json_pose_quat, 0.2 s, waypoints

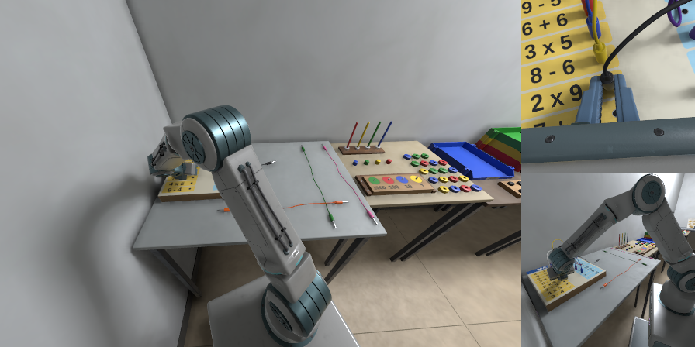R 656 169 64, 60 -33 -73, -49 -87 -1, 13. Base. Head -23 43. Camera 0 117 587, 67 -29 -68, -39 -92 0
{"arm": {"position": [0.656, 0.169, 0.064], "rotation": [0.089, 0.900, -0.234, 0.357], "gripper": 0.013}, "base": [0.000, 0.000, 0.000], "head": [-0.406, 0.749]}

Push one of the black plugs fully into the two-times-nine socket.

{"arm": {"position": [0.656, 0.169, 0.065], "rotation": [0.087, 0.902, -0.231, 0.355], "gripper": 0.028}}
